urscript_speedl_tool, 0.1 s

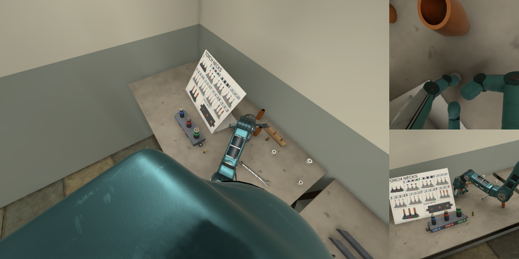R 278 693 426, 9 96 25, -64 25 -72, 10, tips 0 0 153, 17 10 112, -17 10 112. Base. Camera 709, 0 85 53, 100 0 0

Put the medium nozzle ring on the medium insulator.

speedl(in_tool([0.033, 0.111, -0.030, -0.05, 0.03, 0.00]), a=5)
rq_move(238)
set_thumb([0.000, 0.000, 0.000])
set_index([0.000, 0.000, 0.000])
set_middle([0.000, 0.000, 0.000])
set_base([0.000, 0.000, 0.00])
